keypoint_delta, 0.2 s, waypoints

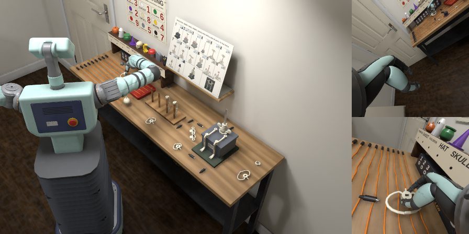R -325 1370 1904, -37 93 -4, -10 0 99, 11, tips 13 21 104, 13 53 105, 6 37 55. L -1014 1159 1584, 1 100 0, -47 0 -88, 14, tips 13 -21 105, 13 -58 106, 6 -37 62. Base. Camera 1409, 1 68 73, 100 -1 0

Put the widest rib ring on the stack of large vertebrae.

R484468475499499508500499485t500507498i501493498m500501499 L499500500502501503498501496t500500500i500500500m500500500 B500500500
